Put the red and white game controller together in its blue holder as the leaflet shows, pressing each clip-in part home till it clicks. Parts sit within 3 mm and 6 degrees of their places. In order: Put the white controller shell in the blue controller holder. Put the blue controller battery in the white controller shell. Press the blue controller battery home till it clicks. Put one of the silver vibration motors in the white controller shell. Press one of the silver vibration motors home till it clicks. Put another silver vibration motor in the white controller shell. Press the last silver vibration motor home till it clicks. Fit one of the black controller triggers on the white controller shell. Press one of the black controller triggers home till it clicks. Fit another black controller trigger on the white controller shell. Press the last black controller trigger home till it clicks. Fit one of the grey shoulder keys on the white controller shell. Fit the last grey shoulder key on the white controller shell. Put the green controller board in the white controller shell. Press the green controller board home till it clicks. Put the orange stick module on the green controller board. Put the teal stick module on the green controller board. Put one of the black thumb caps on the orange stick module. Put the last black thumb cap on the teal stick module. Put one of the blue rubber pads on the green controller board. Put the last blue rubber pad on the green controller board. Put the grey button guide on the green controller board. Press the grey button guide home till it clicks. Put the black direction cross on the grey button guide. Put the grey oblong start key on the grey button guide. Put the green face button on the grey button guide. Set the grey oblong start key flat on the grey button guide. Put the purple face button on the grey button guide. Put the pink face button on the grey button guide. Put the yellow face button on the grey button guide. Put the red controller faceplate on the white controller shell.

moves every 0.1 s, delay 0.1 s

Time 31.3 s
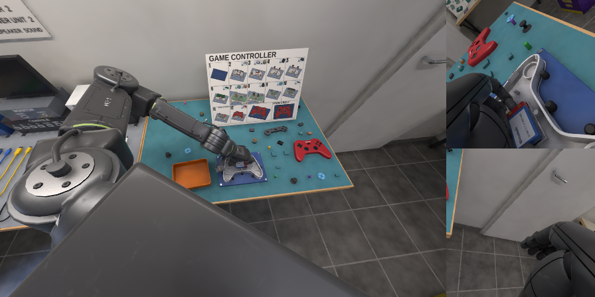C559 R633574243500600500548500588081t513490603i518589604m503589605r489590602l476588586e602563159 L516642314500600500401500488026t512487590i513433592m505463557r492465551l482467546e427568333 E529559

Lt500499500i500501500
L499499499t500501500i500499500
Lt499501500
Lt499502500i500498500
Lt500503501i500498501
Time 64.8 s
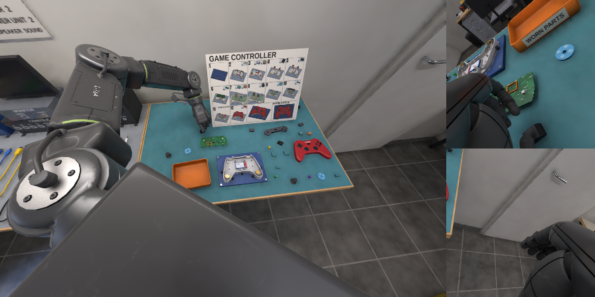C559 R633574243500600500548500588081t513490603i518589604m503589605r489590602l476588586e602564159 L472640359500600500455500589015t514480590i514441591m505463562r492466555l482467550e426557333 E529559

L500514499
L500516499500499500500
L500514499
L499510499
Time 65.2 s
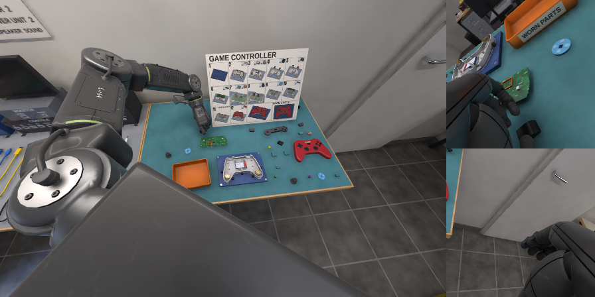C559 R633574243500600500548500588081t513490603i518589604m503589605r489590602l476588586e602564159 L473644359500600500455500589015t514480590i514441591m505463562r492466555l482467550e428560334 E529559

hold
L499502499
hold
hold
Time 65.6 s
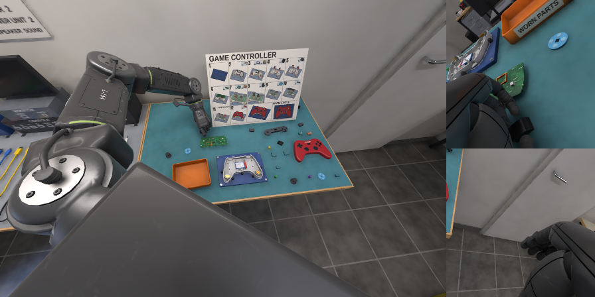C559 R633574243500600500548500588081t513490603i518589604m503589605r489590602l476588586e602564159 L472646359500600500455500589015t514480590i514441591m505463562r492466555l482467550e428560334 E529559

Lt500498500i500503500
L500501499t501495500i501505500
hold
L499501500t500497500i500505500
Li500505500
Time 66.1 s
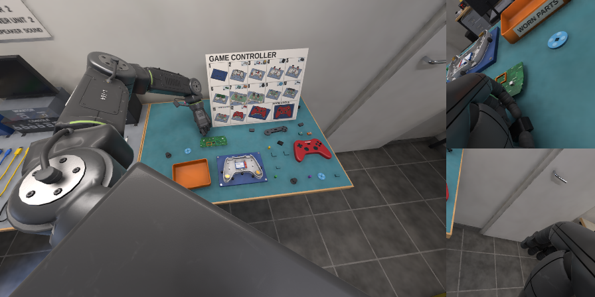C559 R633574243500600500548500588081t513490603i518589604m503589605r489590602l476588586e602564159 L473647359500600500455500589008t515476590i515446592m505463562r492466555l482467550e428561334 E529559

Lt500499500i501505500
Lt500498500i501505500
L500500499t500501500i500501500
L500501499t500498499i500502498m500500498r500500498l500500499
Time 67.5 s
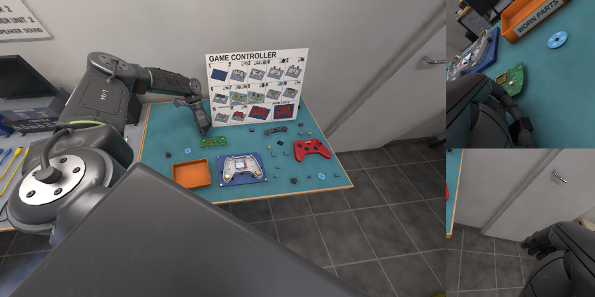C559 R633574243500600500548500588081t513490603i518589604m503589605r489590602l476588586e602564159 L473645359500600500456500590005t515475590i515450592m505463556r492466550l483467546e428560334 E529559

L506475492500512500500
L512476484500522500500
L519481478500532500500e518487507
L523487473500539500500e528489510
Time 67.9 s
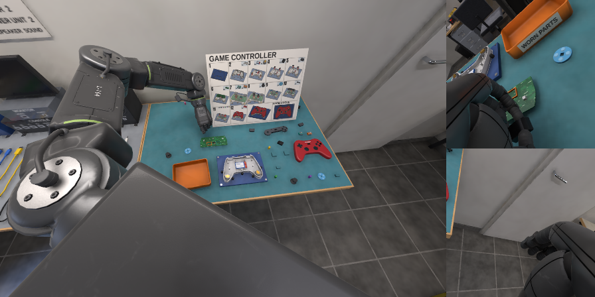C559 R633574243500600500548500588081t513490603i518589604m503589605r489590602l476588586e602564159 L476638355501600500475500597005t515475590i515450592m505463556r492466550l482466545e429556334 E529559

L525493471500543501500e535487511
L526495470500545501500e541485509
L526496469500545500500e544481508
L525496469499545500500e547481506
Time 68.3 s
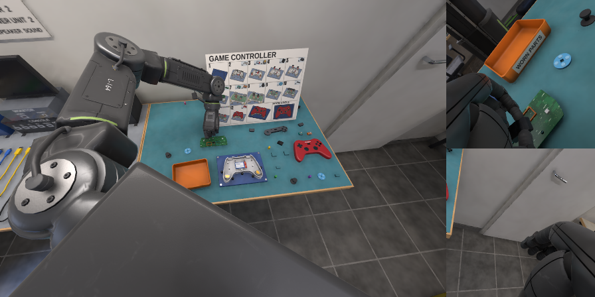C559 R633574243500600500548500588081t513490603i518589604m503589605r489590602l476588586e602564159 L485636346500600501524499597005t515475590i515450592m505463556r492466550l482466545e441551337 E529559

L525496469499545500500e549483504
L525496469499546501500e549485501
L525496469500545500500e550484498
L525497469500545500500e547488496
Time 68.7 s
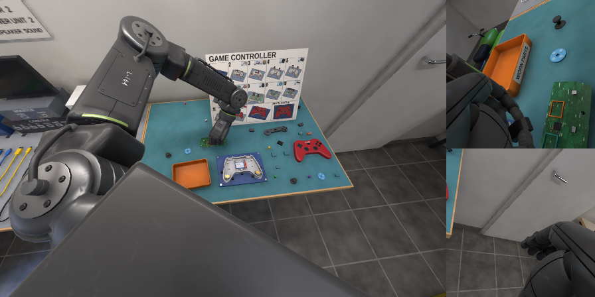C559 R633574243500600500548500588081t513490603i518589604m503589605r489590602l476588586e602564159 L493635336500600500570500572005t515475590i515450592m505463556r492466550l482466545e456545338 E529559

L524497471500543500500e544489494
L522499473499539500500e543490492
L519501477499534500500e544488489
L515504481500528500500e538490489
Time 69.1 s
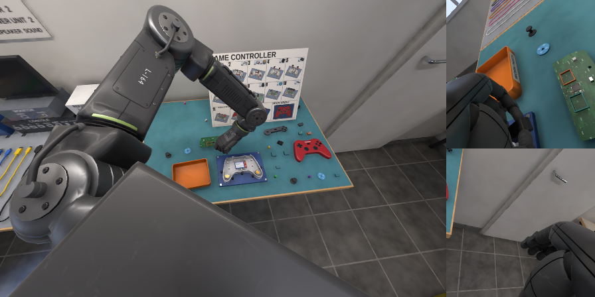C559 R633574243500600500548500588081t513490603i518589604m503589605r489590602l476588586e602564159 L501635327500600500594500533005t515475590i515450592m505463556r492466550l482466545e471541336 E529559

L510507486500520500500e529496491
L505510492500512500500
L502509496
hold
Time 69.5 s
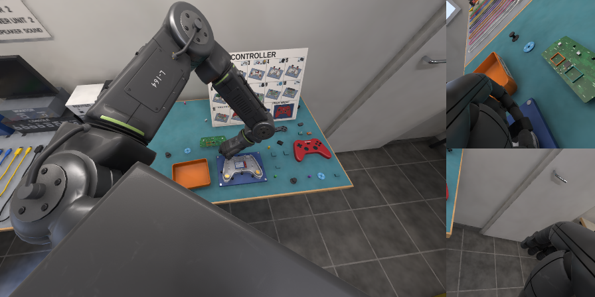C559 R633574243500600500548500588081t513490603i518589604m503589605r489590602l476588586e601563159 L504637323499600500599501515005t515475590i515450592m505463556r492466550l482466545e478541334 E529559

hold
L499500499500500499500
hold
hold
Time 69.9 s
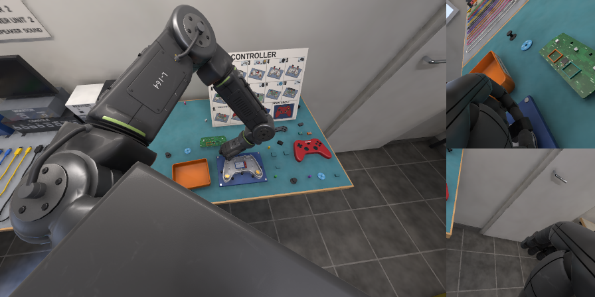C559 R633574243500600500548500588081t513490603i518589604m503589605r489590602l476588586e602563159 L504638323500600500599500515005t515475590i515450592m505463556r492466550l482466545e479541334 E529559

L498501501
L499503502500501500500
L499505502
L499505500
L499504500
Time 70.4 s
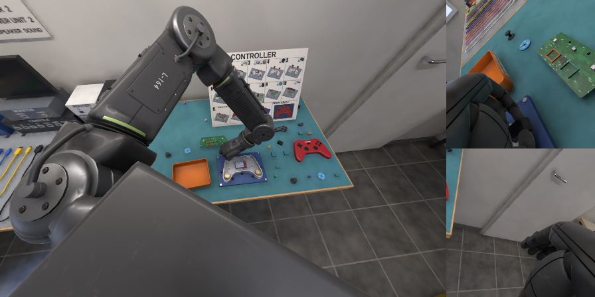C559 R633574243500600500548500588081t513490603i518589604m503589605r489590602l476588586e602563159 L504639324500600500599500514005t515475590i515450592m505463556r492466550l482466545e479542334 E529559

hold
hold
hold
L499500499
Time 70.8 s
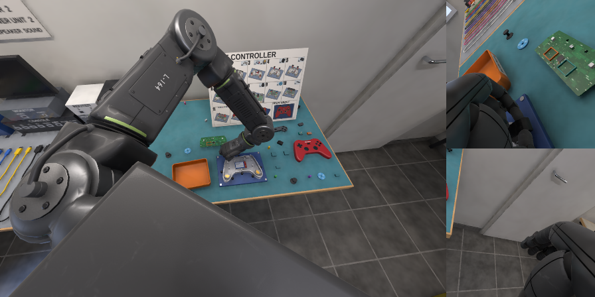C559 R633574243500600500548500588081t513490603i518589604m503589605r489590602l476588586e602563159 L504640324500600500599500514005t515475590i515450592m505463556r492466550l482466545e479543334 E529559

L499502499
L499504499
L499505499
L499506499
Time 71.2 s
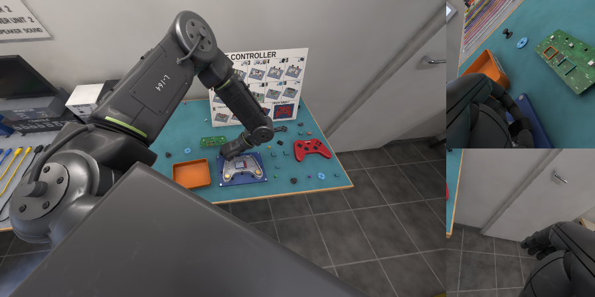C559 R633574243500600500548500588081t513490603i518589604m503589605r489590602l476588586e602563159 L504641324500600500599500514005t515474590i515450592m505463556r492466550l482466545e479543334 E529559

L499505499
L499504499
L499502499t501497499i501504498r499499499
hold
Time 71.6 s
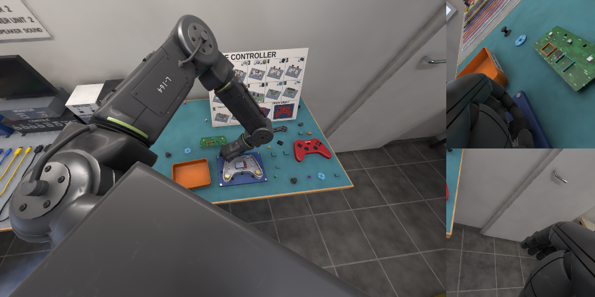C559 R633574243500600500548500588081t513490603i518589604m503589605r489590602l476588586e602563159 L504642323500600499599500514005t515474590i515450592m505463556r492465550l482466545e480545334 E529559

hold
hold
L499494500
L499489500
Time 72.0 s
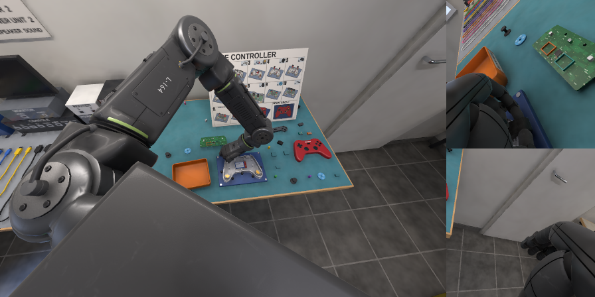C559 R633574243500600500548500588081t513490603i518589604m503589605r489590602l476588586e602563159 L504642323500600499599500514005t515474590i516450592m505463556r491465549l482466545e480545334 E529559

L499486500
L499487499
hold
hold
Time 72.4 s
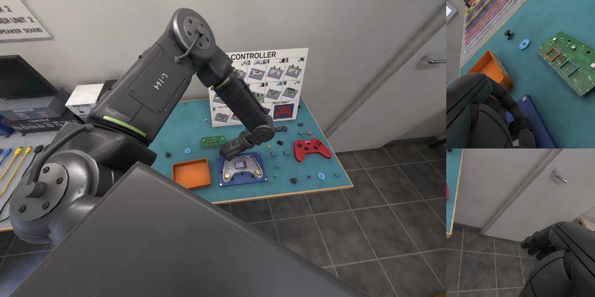C559 R633574243500600500548500588081t513490603i518589604m503589605r489590602l476588586e602563159 L504638323500600500599500514005t515474590i516450592m505463556r491465549l482466545e478542334 E529559

hold
hold
L498499500505499501500e507497497
L498500500511499501500
L498500499516499502500
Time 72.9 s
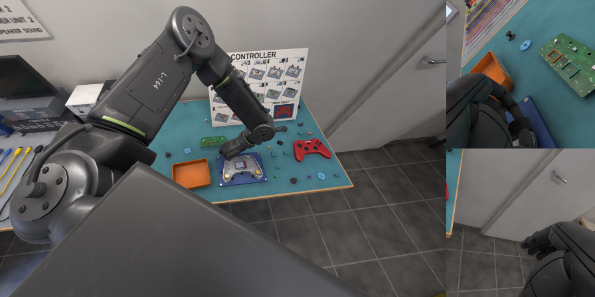C559 R633574243500600500548500588081t513490603i518589604m503589605r489590602l476588586e602563159 L504638323499600502599500514005t515474590i516450592m505463556r491465549l482466545e480541333 E529559

L499500499518499502500
L499500499516498502500
L499500499513499501500e518496491
hold
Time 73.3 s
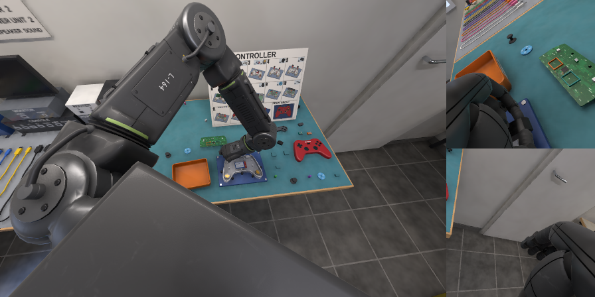C559 R633574243500600500548500588081t513490603i518589604m503589605r489590602l476588586e602563159 L504638324497598521599500516005t515474590i516450592m505463556r491465549l482466545e485539331 E529559

L499500500504500500500
L498500500
hold
hold
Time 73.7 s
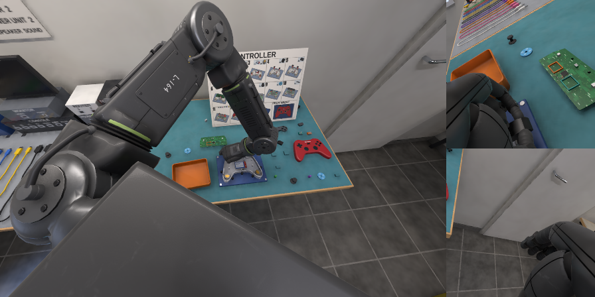C559 R633574243500600500548500588081t513490603i518589604m503589605r489590602l476588586e602563159 L504638324497597526599499516005t515474590i516450592m505463556r491465549l482466545e487539330 E529559

hold
L499500500
L499502500
L499504500
L499505500
L499504500
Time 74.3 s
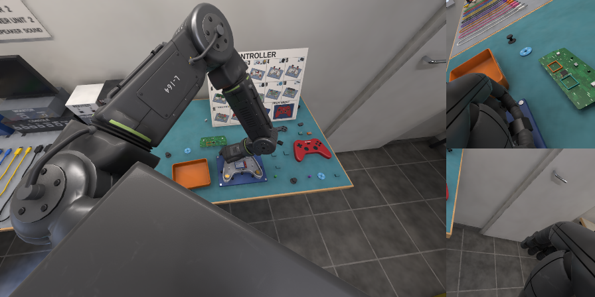C559 R633574243500600500548500588081t513490603i518589604m503589605r489590602l476588586e602563159 L504639324496597526599499516005t515474590i516450592m505463556r491465549l482466545e487540330 E529559

hold
hold
hold
hold
L499502500
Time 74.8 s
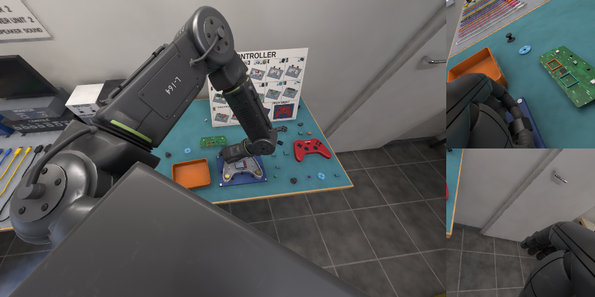C559 R633574243500600500548500588081t513490603i518589604m503589605r489590602l476588586e602563159 L504640324497597526599499516005t515474590i516450592m505463556r491465549l482466545e487540330 E529559

L499504500
L499506500500499500500
L499506499
L499505499
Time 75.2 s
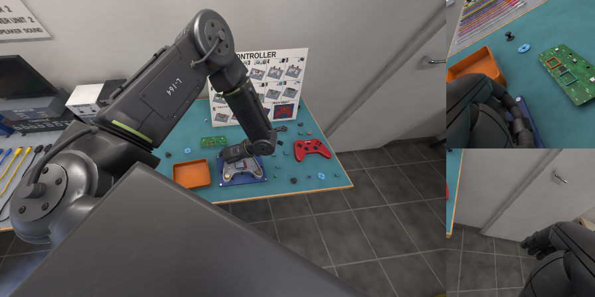C559 R633574243500600500548500588081t513490603i518589604m503589605r489590602l476588586e602563159 L504641324496597526599499517005t515474590i516450592m505463556r491465549l482466545e488542330 E529559

L499504498
hold
L499501499
hold
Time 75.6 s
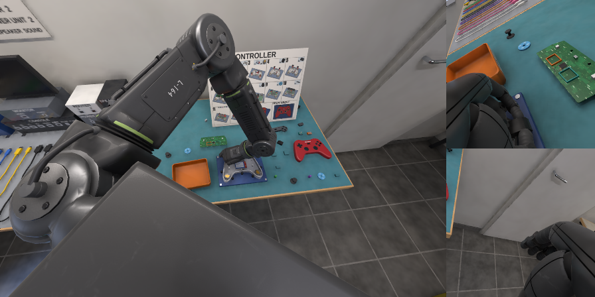C559 R633574243500600500548500588081t513490603i518589604m503589605r489590602l476588586e602563159 L504643324496597526599499517005t515474590i516450592m505463556r491465549l482466545e488543330 E529559

hold
L499500500
L499500501
hold
hold
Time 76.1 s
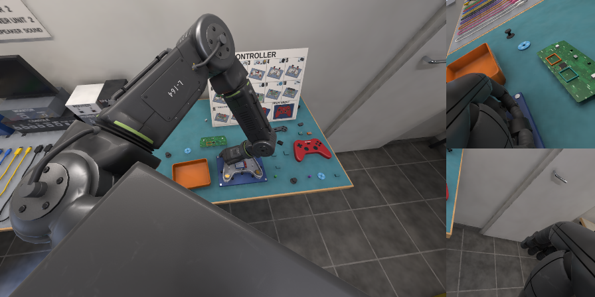C559 R633574243500600500548500588081t513490603i518589604m503589605r489590602l476588586e602563159 L504643324496597526599499517005t515474590i516450592m505463556r491465549l482466545e488543330 E529559

hold
Lt500499500i500502499
L499499500t501500500i500501500
Lt500501500i500499500
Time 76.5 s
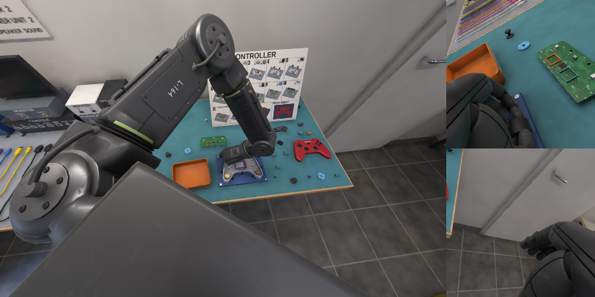C559 R633574243500600500548500588081t513490603i518589604m503589605r489590602l476588586e602563159 L504643324496597526599499517006t515475590i515449592m505463556r491465549l482466545e488543330 E529559

Lt500502500i500498500
Lt500503500i500498499
Lt500503500i500497500
Li499495500m500500501r500500501l500500501
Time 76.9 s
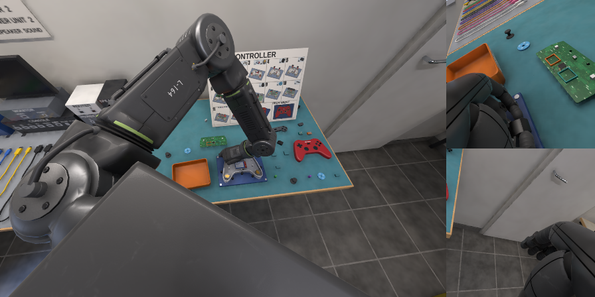C559 R633574243500600500548500588081t513490603i518589604m503589605r489590602l476588586e602563159 L504642324496597526599499517010t515478590i515447591m505463556r491465549l482466545e488543330 E529559

Lt499501500m500500504r500501503l500501503
Lm500500505r500501504
Lm500500502r500501504l500501503
Lm500500502r500500502
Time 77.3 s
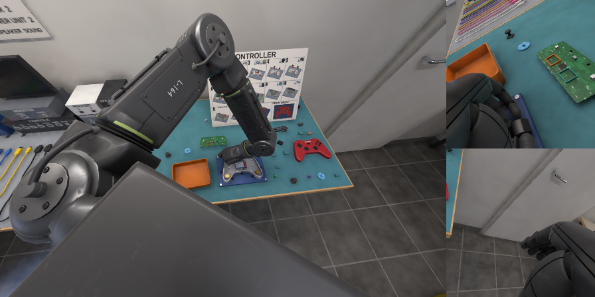C559 R633574243500600500548500588081t513490603i518589604m503589605r489590602l476588586e602563159 L504642324496597526599499517013t514479590i514443592m505464559r491466554l482467549e488542330 E529559

Lm500500503r500500501
L498498500
L498495500m500499503
L498492499499500499500m500499503
L498491498497500499500m500500501r500500501
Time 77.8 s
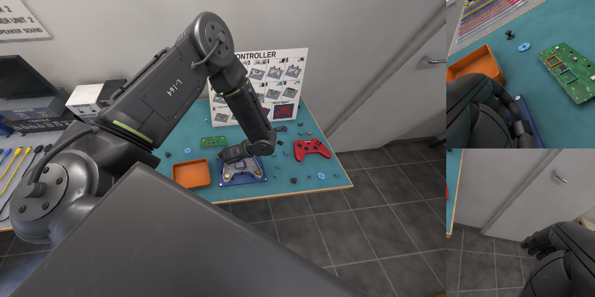C559 R633574243500600500548500588081t513490603i518589604m503589605r489590602l476588586e602563159 L504641324496597525599499517013t514479590i514443592m505463563r492466554l482467549e487541330 E529559

L496492497493500499500
L494495496489500499500m500500499l501500501
L493497496486500498500
L492499495485500498500
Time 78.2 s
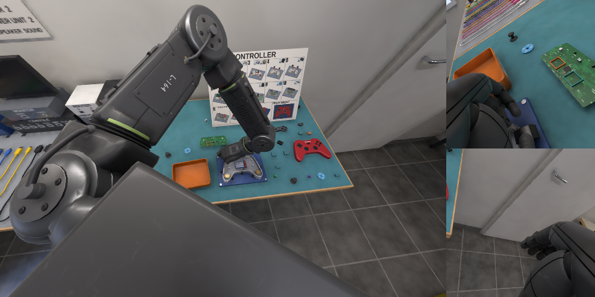C559 R633574243500600500548500588081t513490603i518589604m503589605r489590602l476588586e602563159 L503639323498599515599500517013t514479590i514443592m505463562r492466555l482468550e482540332 E529559

L493500496486500498500e483503507
L494501496489500498500e487502505
L496503497493500498500e493503503
L497505498496500499500
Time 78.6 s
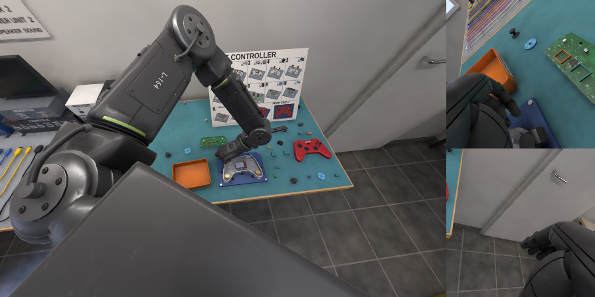C559 R633574243500600500548500588081t513490603i518589604m503589605r489590602l476588586e602564159 L501640321500600502599500517013t514479590i514443592m505463562r492466555l482467550e478541334 E529559

L498506499
L498506500
L499505500
hold
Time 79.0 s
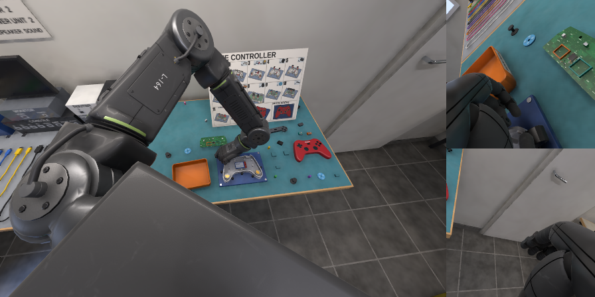C559 R633574243500600500548500588081t513490603i518589604m503589605r489590602l476588586e602564159 L501641321500600500599500517012t515478589i514443592m505463562r492466555l482467550e477543334 E529559

hold
Lt499501502
hold
Lt499502503
L498502499
L498499499
L498494499t499502503
L498482500500498501500
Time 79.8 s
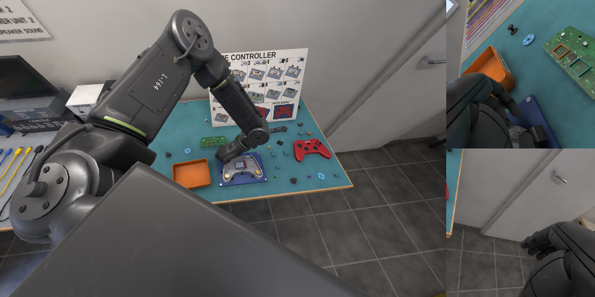C559 R633574243500600500548500588081t513490603i518589604m503589605r489590602l476588586e602564159 L501641321501600500599499517012t514478590i514443592m505463562r492466555l482467550e477543335 E529559

L497471502500493500500t499502502e488480500
L494465506500481500500t500500499e477478502
L490467510500468500500e468482504
L487474514500458500500t501499498e463489505
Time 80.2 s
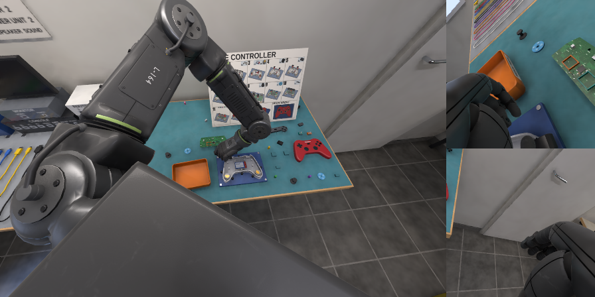C559 R633574243500600500548500588081t513490603i518589604m503589605r489590602l476588586e601564159 L500632322500600500596499529014t514480592i514443592m505463562r492466555l482467550e470536335 E529559

L486482516500451500500e458497506
L486487518499448500500e457500505
L486489518499447500500e456501503
L485489518499447500500e450508502
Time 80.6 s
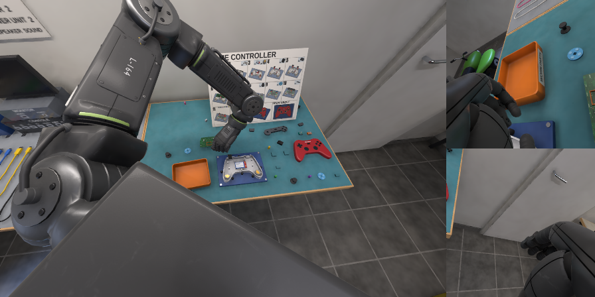C559 R633574243500600500548500588081t513490603i518589604m503589605r489590602l476588586e602563159 L496626328500600500566500575013t514479590i514443592m505463562r492466555l482467550e456535337 E529559

L485489517500448500500e443515500
L485490517500447500500e437519496
L484490517500447500500e437523492
L484490518500447500500e437524487
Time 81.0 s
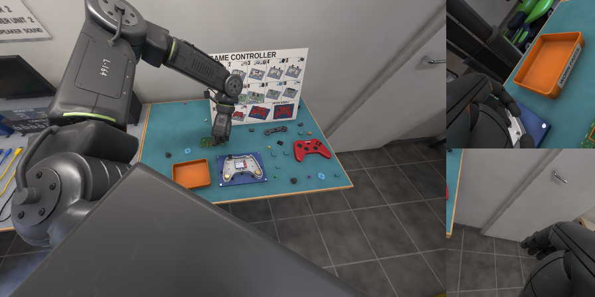C559 R633574243500600500548500588081t513490603i518589604m503589605r489590602l476588586e602564159 L492622333500600500512500599013t514479590i514443592m505463562r492466555l482467550e437540336 E529559

L484490518500447500500e438524482
L485490518500447499500e442520478
L485490517500447499500e445516474
L485489517500447499500
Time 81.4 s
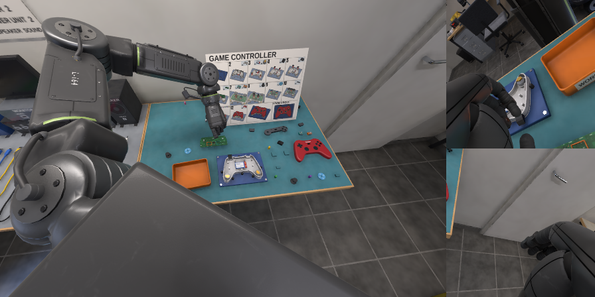C559 R633574243500600500548500588081t513490603i518589604m503589605r489590602l476588586e602563159 L488619340500600500453499588013t514479590i514443592m505463562r492466555l482467550e417546329 E529559

L485489517500447500500
L485489517500447499500
L486490517500448499500
L487490516500451499500
